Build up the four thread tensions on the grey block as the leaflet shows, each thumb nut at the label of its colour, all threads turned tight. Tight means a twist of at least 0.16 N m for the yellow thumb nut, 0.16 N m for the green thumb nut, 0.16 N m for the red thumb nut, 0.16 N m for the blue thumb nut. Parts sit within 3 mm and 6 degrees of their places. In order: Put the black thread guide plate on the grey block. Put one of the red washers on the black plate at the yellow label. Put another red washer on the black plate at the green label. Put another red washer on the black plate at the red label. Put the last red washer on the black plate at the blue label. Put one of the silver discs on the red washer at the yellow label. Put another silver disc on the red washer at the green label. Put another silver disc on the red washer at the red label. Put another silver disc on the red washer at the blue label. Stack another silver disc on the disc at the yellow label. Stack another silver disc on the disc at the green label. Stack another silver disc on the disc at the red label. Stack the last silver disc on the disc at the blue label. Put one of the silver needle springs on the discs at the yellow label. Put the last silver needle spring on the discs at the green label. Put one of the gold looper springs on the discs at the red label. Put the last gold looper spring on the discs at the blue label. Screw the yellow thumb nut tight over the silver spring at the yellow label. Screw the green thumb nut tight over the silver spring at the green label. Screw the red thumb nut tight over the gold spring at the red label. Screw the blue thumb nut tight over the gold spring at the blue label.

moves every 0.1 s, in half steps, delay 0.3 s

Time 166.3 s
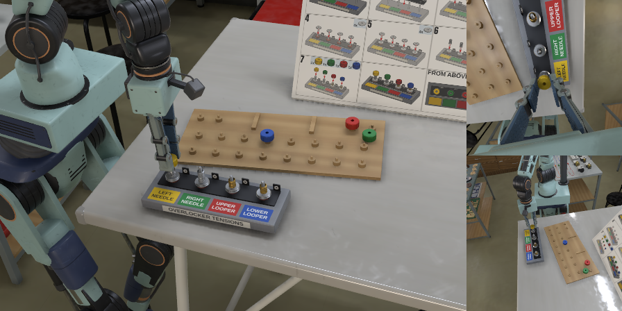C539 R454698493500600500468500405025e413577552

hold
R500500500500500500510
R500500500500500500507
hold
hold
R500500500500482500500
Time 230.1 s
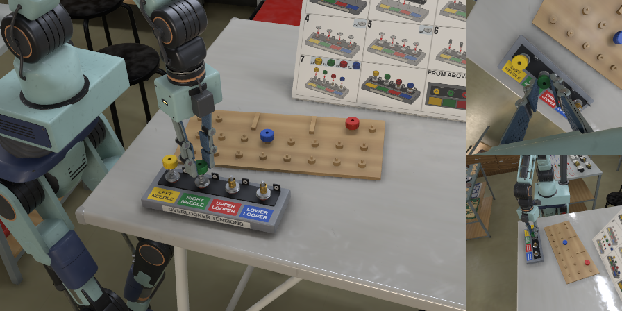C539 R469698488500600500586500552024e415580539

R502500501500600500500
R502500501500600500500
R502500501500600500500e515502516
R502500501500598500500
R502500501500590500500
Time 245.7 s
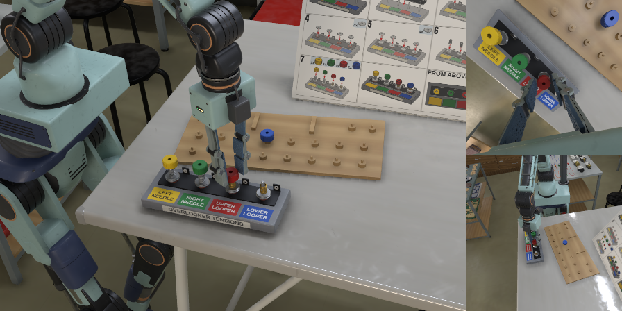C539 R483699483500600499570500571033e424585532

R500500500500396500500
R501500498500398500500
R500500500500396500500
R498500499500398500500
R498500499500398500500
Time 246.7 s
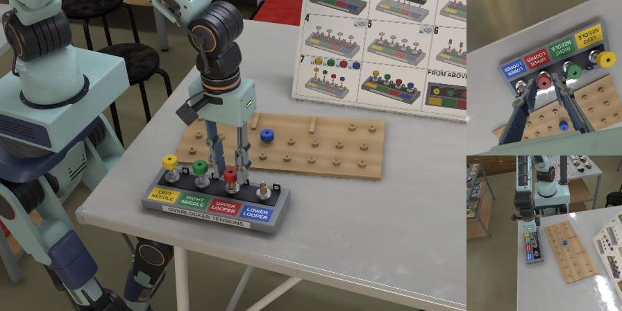C539 R483699483500600500412500547033e418586523

R500500500500430500500
hold
hold
R500500500502500501486
hold
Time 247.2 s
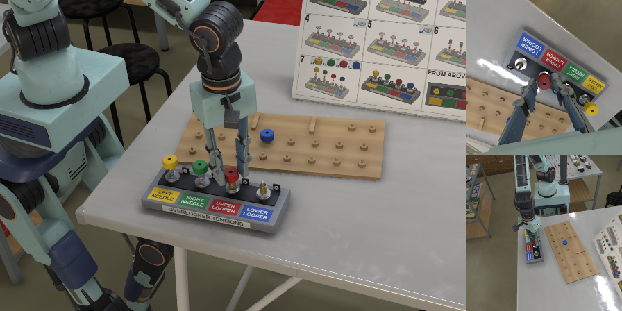C539 R483700483500600500412500453033e415587519

hold
hold
hold
hold
R500500500500504500492
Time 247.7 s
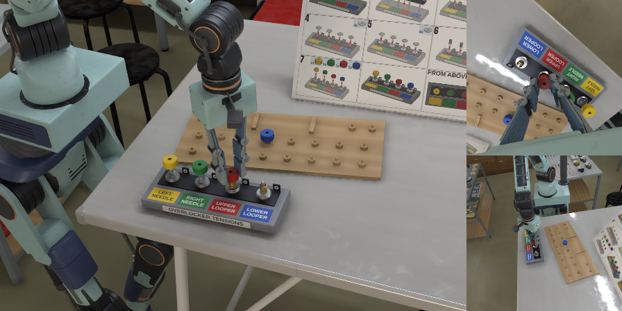C539 R483699483500600501413500451024e415587518

R500500500498536499500
R500500500498576499500
R500500500500598500500
R500500500500604500500
R502500501500604500500
R502500501500604500500
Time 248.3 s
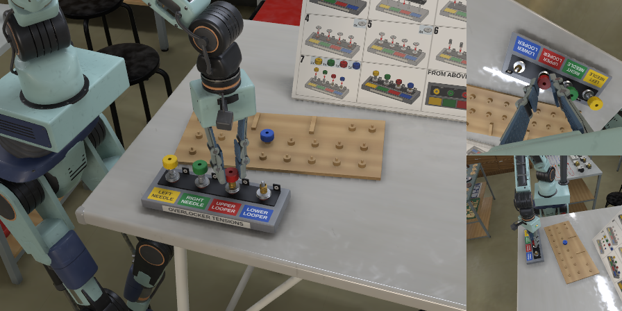C539 R483699483500600500403500477024e416587520

R502500501500604500500
R502500501500602500500
R502500501500602500500
R502500501500602500500
R502500501500602500500
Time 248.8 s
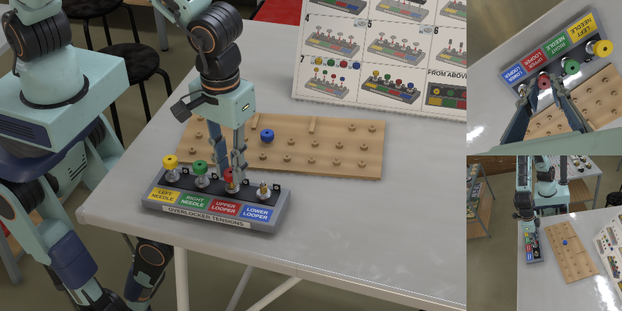C539 R483700483500600500428500569024e419586525

R502500501500604500500
R502500501500602500500
R502500501500604500500
R502500501500604500500
R502500501500604500500
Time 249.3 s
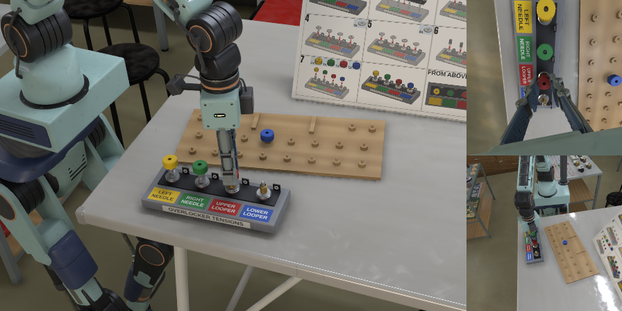C539 R483700483501600500517500599024e422585529

R502500501500604500500
R502500501500602500500
R502500501502602501500
R502500501502602501500
R502500501500604500500
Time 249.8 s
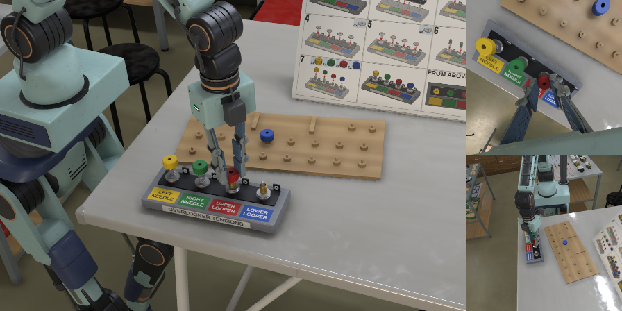C539 R483700483500600499587500549024e426586534

R502500501500604500500
R502500501500604500500
R502500501500604500500
R502500501500602500500
R502500501502604501500
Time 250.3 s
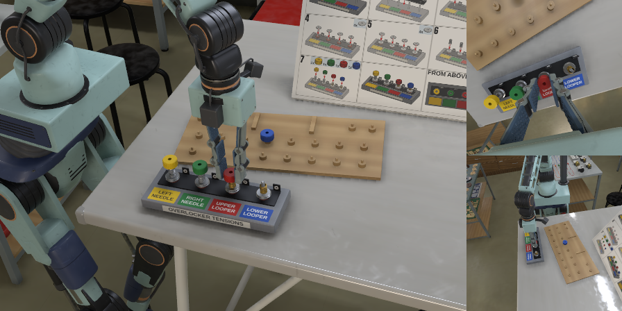C539 R483700483500600500585500447024e429586538

R502500501502604501500
R502500501500600500500
R502500501500568500500
R502500501500528500500
hold
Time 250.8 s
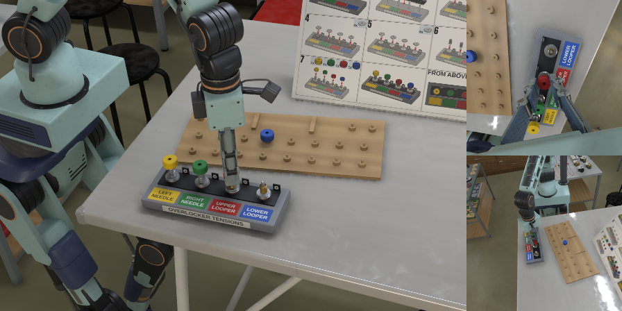C539 R483700483500600500503500400024e434588543

hold
R502500501500500500510
R502500501500500500509
hold
hold
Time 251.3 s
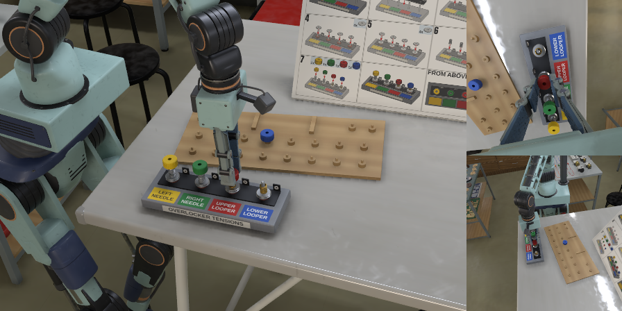C539 R483700482500600500472500404024e435588544

R500500500500482500500
R500500500500442500500
R498500499500410500500
R498500499500398500500
R500500500500398500500
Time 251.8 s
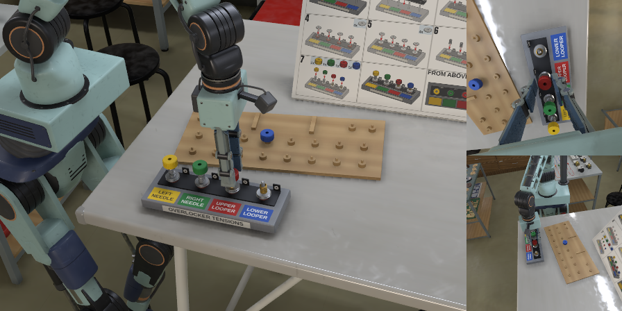C539 R483700483500600500477500403033e435588544

R500500500500398500500
R500500500500398500500
R500500500500398500500
R500500500500398500500
R500500500500396500500
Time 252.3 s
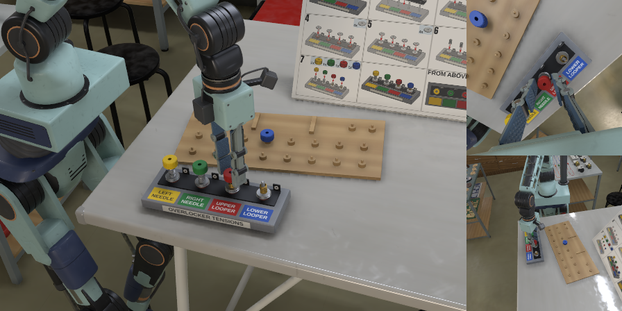C539 R483700483500600500564500423033e431587539

R500500500500398500500
R500500500500398500500
R500500500500396500500
R500500500500398500500
R498500499500396500500
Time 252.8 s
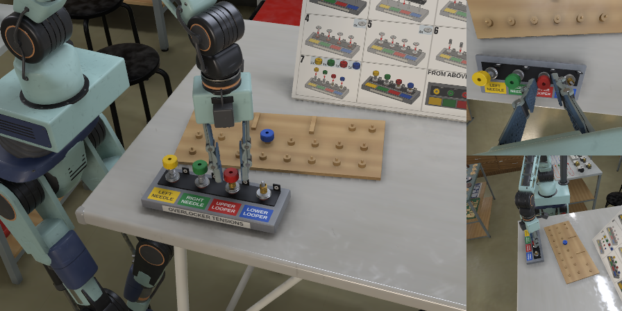C539 R483700483500600499599500510033e427586535

R498500499500398500500
R500500500500398500500
R500500500500398500500
R500500500502398501500
R500500500500396500500
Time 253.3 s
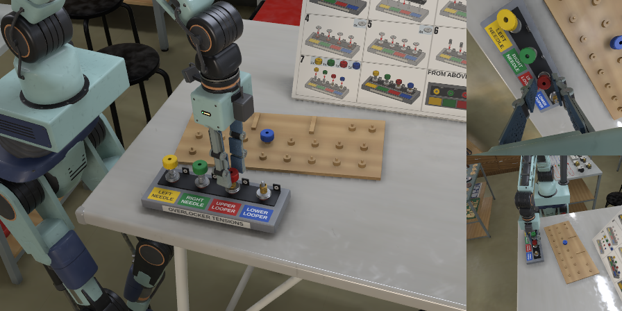C539 R483700483500600499546500589033e423585531

R500500500500394500500
R500500500500396500500
R500500500500396500500
R500500500500396500500
R500500500500398500500
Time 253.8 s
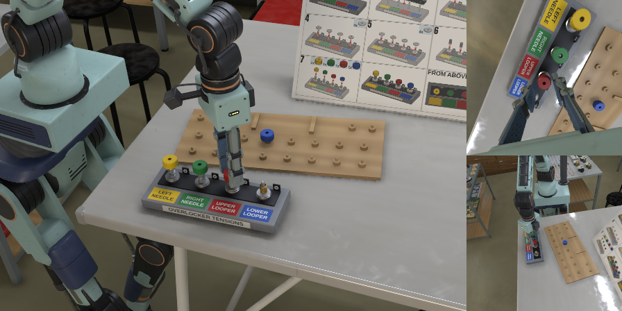C539 R483700483500600500453500588033e420586526

R500500500500398500500
R500500500500398500500
R500502500500396500500
R500500500500412500500
R500500500500454500500
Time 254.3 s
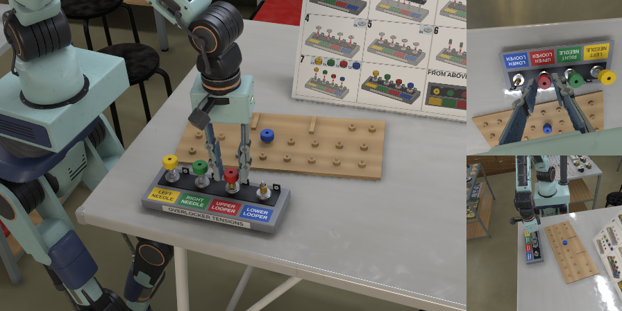C539 R483700483500600500400500510033e417587522

hold
hold
R500500500500500500486
hold
hold
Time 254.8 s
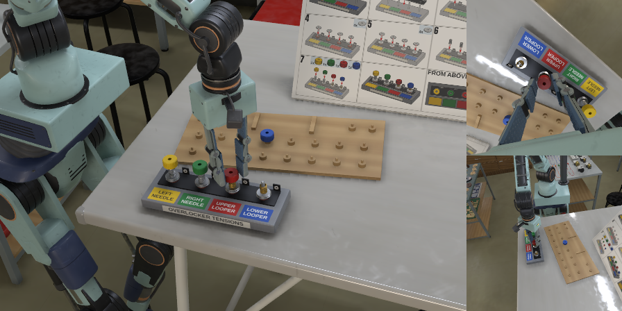C539 R483700483500600500413500451033e415587518

hold
hold
hold
R500500500501518498492
R500500500500558500500
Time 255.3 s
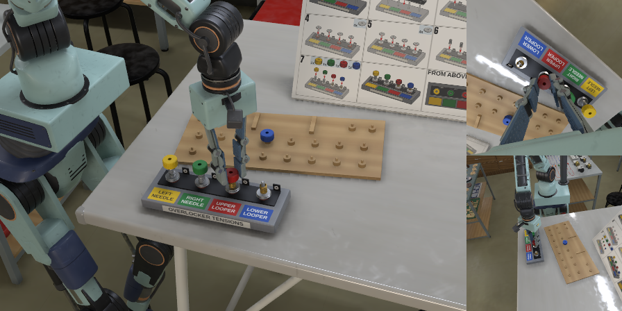C539 R483700483500600500413500451024e415587518

R500500500500588500500
R500500500500602500500
R500500500500602500500
R502500501500604500500
R502500501500604500500
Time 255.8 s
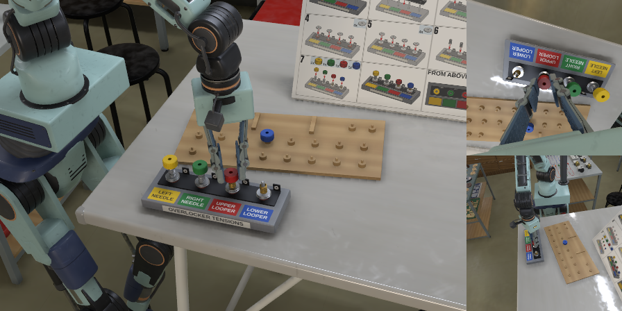C539 R483700483500600500400500497024e416587520

R502500501500602500500
R502500501500602500500
R502500501500604500500
R502500501500604500500
R502500501500604500500
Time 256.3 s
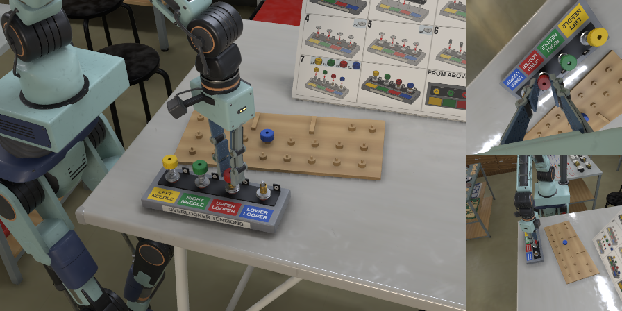C539 R483700483500600500442500581024e419586525

R502500501500604500500
R502500501500604500500
R502500501500602500500
R502500501500602500500
R502500501500602500500
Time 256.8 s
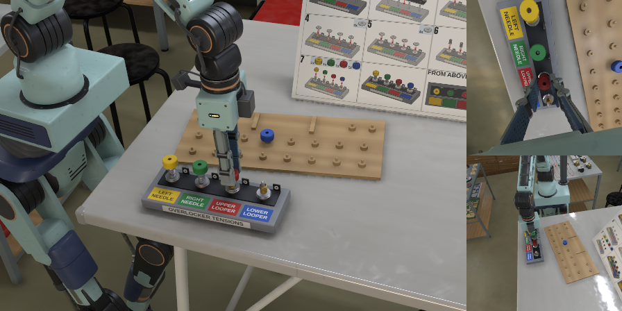C539 R483700483500600500536500593024e423586530

R502500501500602500500
R502500501500604500500
R502500501500604500500
R502500501500602500500
R502500501500604500500
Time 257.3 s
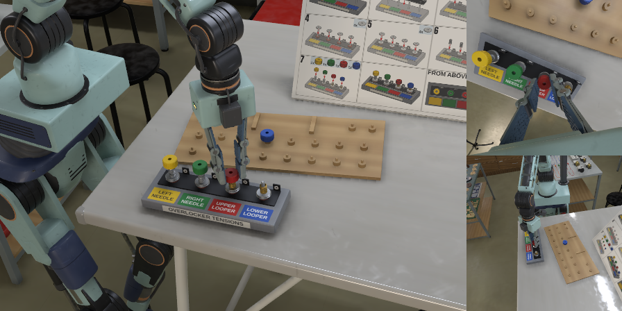C539 R483700483500600500598500522024e426586534

R502500501500602500500
R502500501500602500500
R502500501500600500500
R502500501500602500500
R502500501500606500500
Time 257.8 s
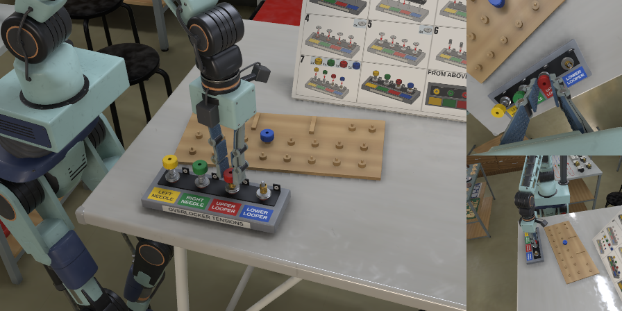C539 R483700483500600500572500431024e430587539

R502500501500604500500
R502500501500588500500
R502500501500544500500
R502500501500514500500
hold
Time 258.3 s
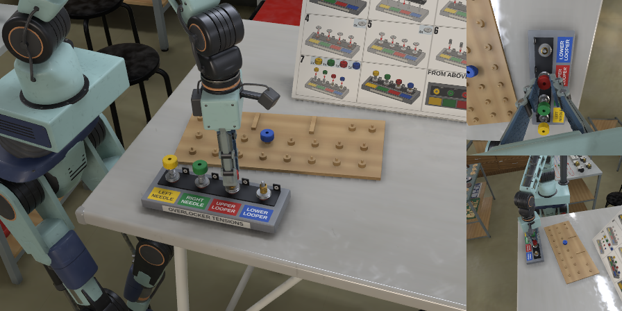C539 R483700483500600500485500401024e435588543

hold
R502500501500498500510
R502500501500498500509
hold
hold
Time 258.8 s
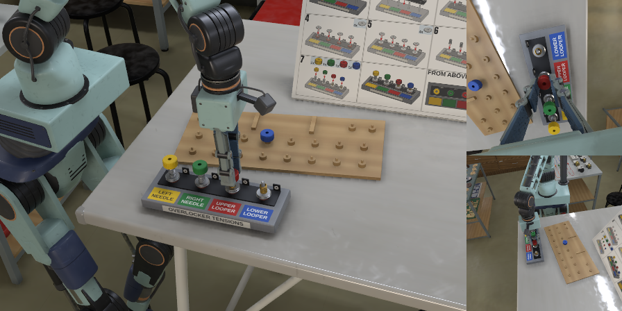C539 R483700482500600500472500404025e436589545

R500500500500484500500
R500500500500444500500
R498500499500410500500
R498500499500398500500
R500498500501398498500
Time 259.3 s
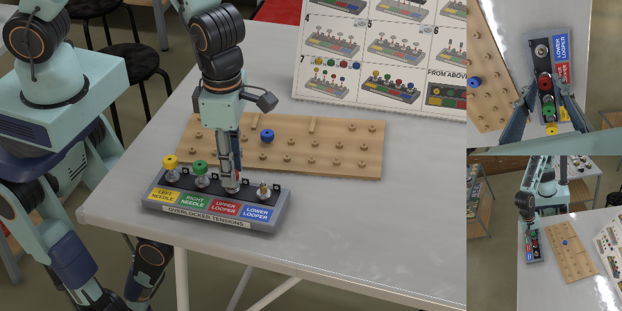C539 R483700483499600500483500401033e436589544

R500500500501396498500
R500500500500396500500
R500500500500396500500
R500500500500398500500
R498500499500396500500
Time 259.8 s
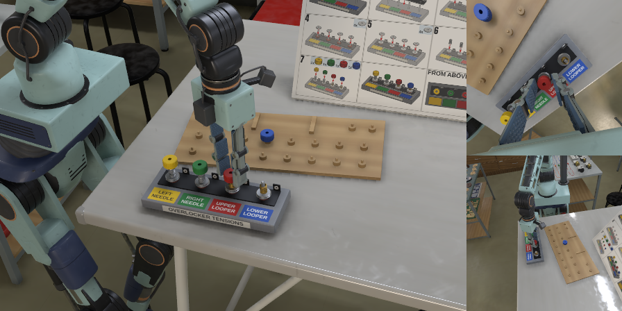C539 R483700483500600500571500430033e431587539

R500500500500398500500
R500500500500398500500
R500500500500398500500
R500500500500398500500
R500500500500398500500
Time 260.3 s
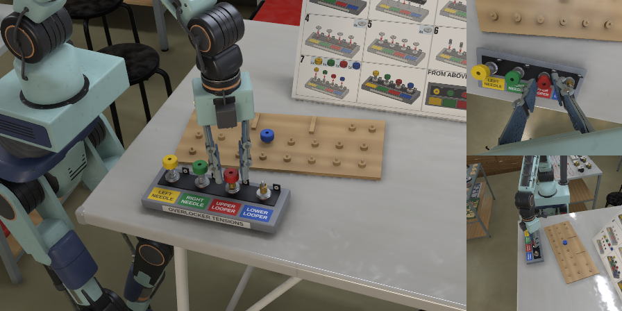C539 R483700483500600500598500521033e427586535

R500500500500396500500
R500500500500398500500
R500500500500396500500
R500500500500398500500
R500500500500396500500
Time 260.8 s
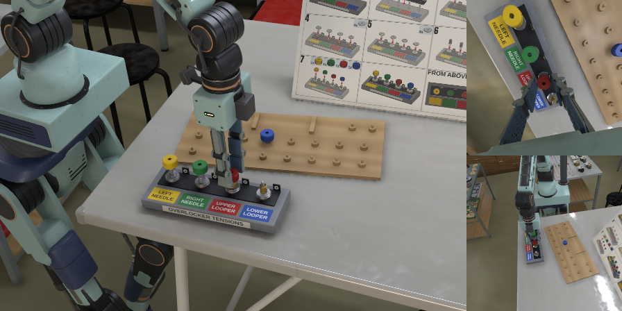C539 R483700483500600499537500593033e424586531

R498500499500398500500
R500500500500398500500
R500500500500396500500
R500500500500396500500
R500500500502396501500
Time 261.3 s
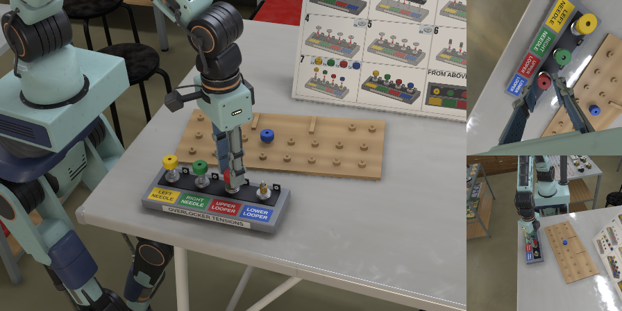C539 R483700483500600500444500583033e420586526

R500500500500396500500
R500502500500398500500
R497500501500398500500
R500500500500414500500
R500500500500452500500
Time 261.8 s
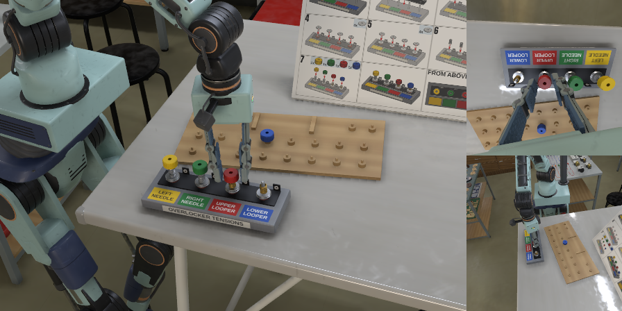C539 R483700483500600500400500499033e417587521

hold
hold
R500500500500502500486
hold
hold
hold
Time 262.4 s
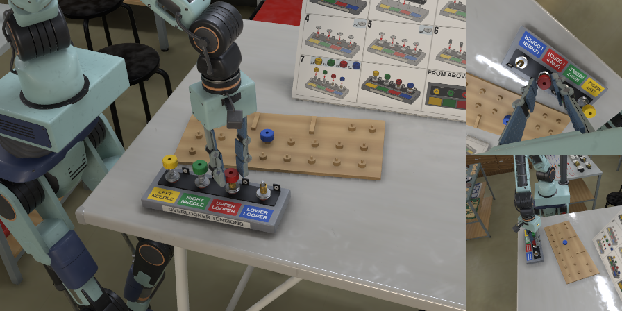C539 R483700483500600500413500451033e415587518

hold
hold
R500500500500516500492
R500500500500556500500
R500500500500590500500
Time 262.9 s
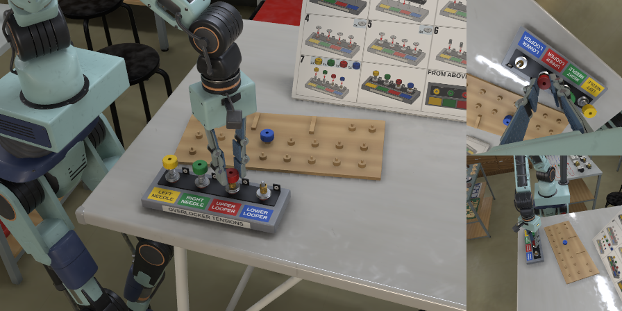C539 R483700483500600500412500452024e415587518

R500500500500600500500
R500500500500600500500
R500500500500604500500
R500500500500604500500
R500500500500604500500
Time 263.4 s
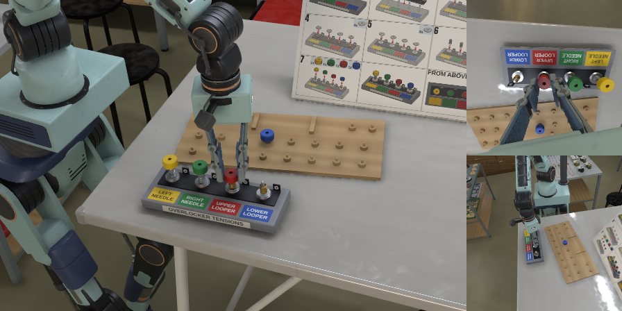C539 R483700483500600500401500516024e417587521

R500500500500602500500
R500500500500604500500
R500500500500604500500
R500500500500604500500
R502500501500602500500
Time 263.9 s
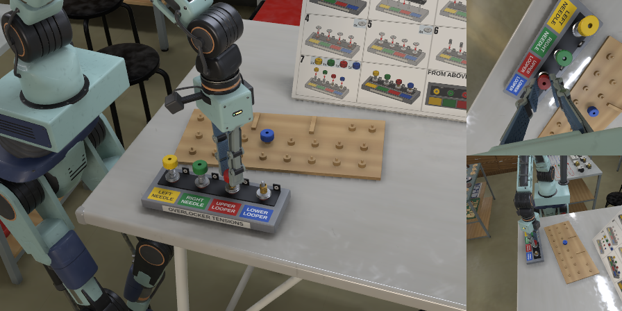C539 R483700483500600500459500591024e420586526

R502500501500604500500
R502500501500602500500
R502500501500602500500
R502500501500604500500
R502500501500602500500
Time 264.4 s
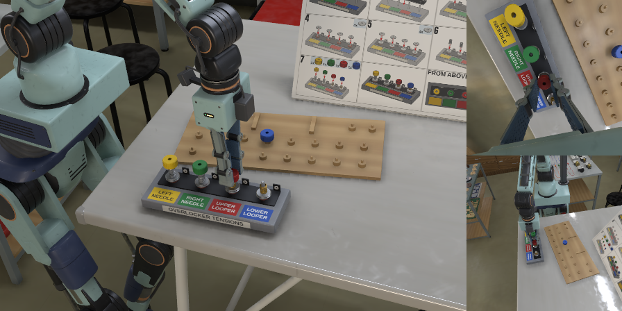C539 R483700483500600500553500585024e423586531

R502500501500604500500
R502500501502604501500
R502500501502604501500
R502500501500602500500
R502500501500604500500
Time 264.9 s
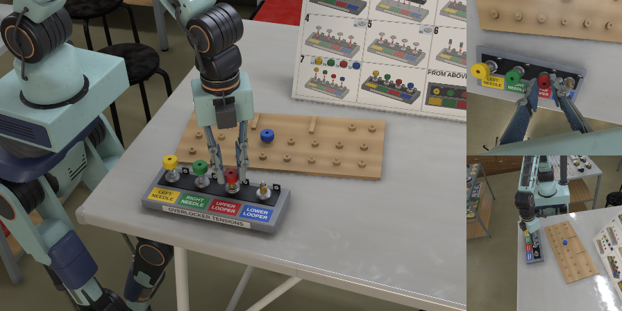C539 R483700482500600500600500503024e427586535

R504500502500604500500
R504500502500604500500
R504500502500604500500
R504500502502604501500
R504500502502602501500
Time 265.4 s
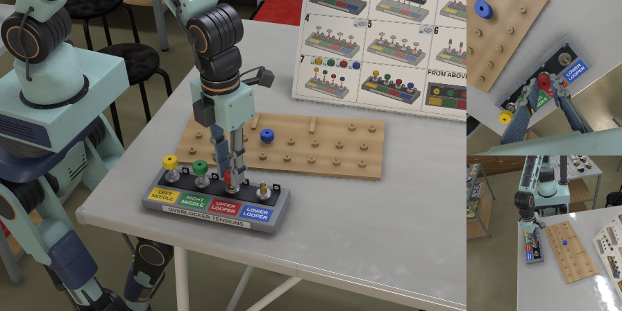C539 R483700482500600500558500419024e431587539

R504500502502586501500
R504500502500546500500
hold
hold
R500500500500500500500
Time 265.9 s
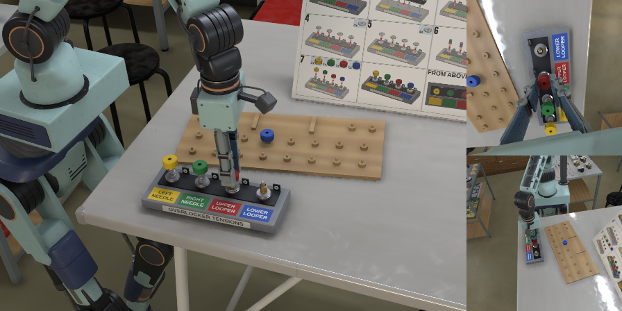C539 R482700483500600500474500403024e435588544

hold
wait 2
R502500501500498500510
R502500501500500500509
R500500500500500500500
hold
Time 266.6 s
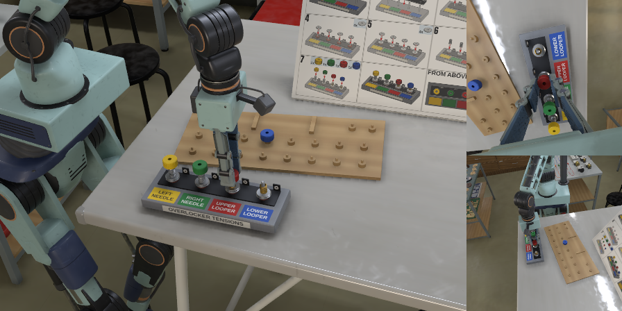C539 R482700483500600500472500404024e436589545

hold
R500500500500472500500
R502500501500430500500
R500500500500404500500
R500498500500396500500
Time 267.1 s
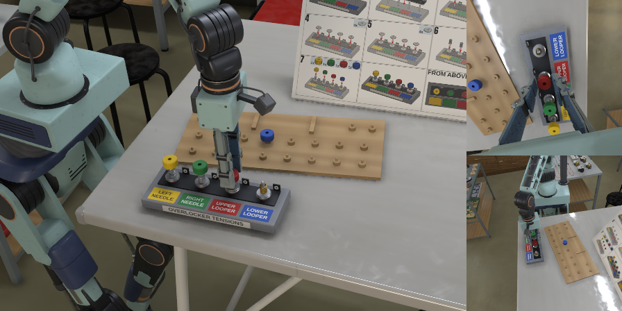C539 R483700483500600500472500404033e436589545

R500498500500398500500
R500500500500400500500
R500500500500396500500
R500500500500398500500
R500500500500398500500
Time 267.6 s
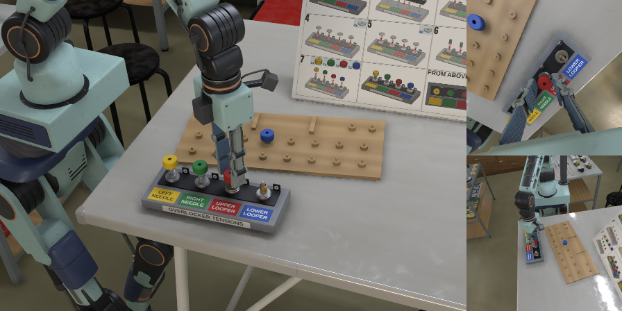C539 R483700483500600500561500421033e432587540

R500500500500398500500
R500500500501398498500
R500500500500398500500
R500500500500398500500
R500500500500398500500
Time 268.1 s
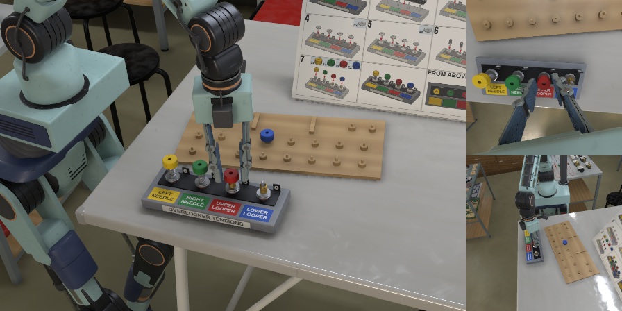C539 R483700483500600499600500497033e428586536

R498500499500396500500
R500500500500398500500
R500500500500396500500
R500500500500396500500
R500500500500398500500
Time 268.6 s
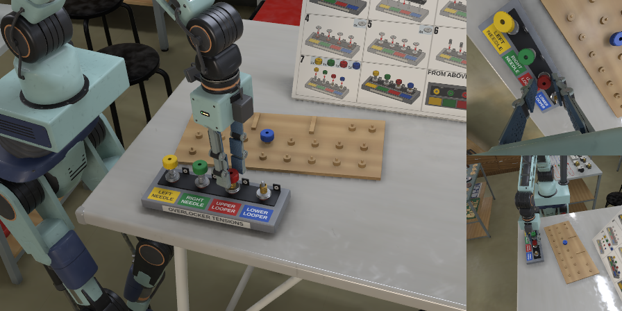C539 R483700483500600499550500586033e424585531

R500502500500398500500
R500502500500398500500
R500500500500398500500
R500498500500396500500
R500500500500398500500
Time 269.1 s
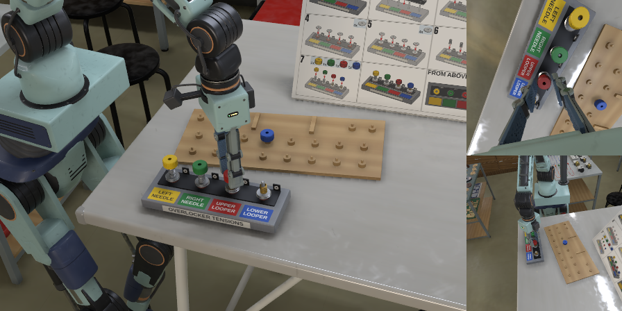C539 R483700483501600500456500590033e421586527

R500500500500398500500
R500500500500396500500
R500500500500398500500
R500502500500400500500
R500500500500424500500
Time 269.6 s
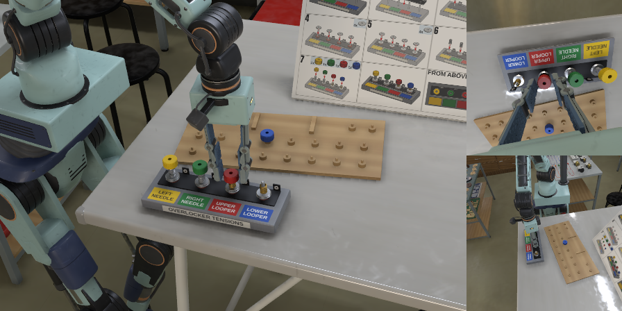C539 R483700483500600500403500523033e417586522

R500500500500466500500
R500500500
R500500500500500500467
hold
hold
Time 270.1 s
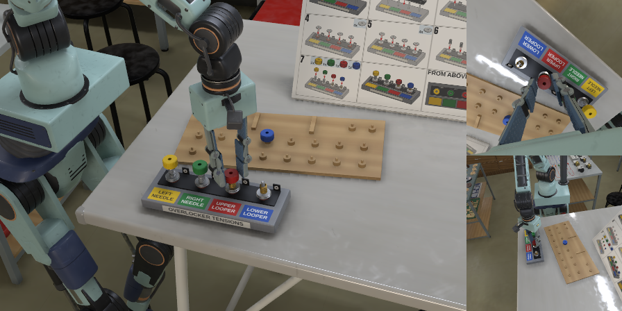C539 R483700483500600500413500451033e415587518

hold
hold
hold
R500500500500502500500
R500500500500528500500
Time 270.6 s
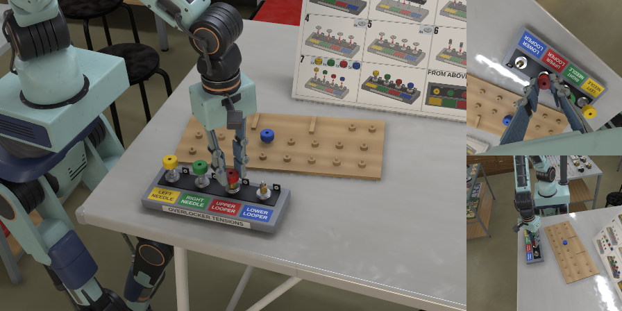C539 R483700483500600500413500451024e415587518

R500500500500568500500
R500500500500592500500
R500500500500598500500
R500500500500600500500
R500500500500602500500
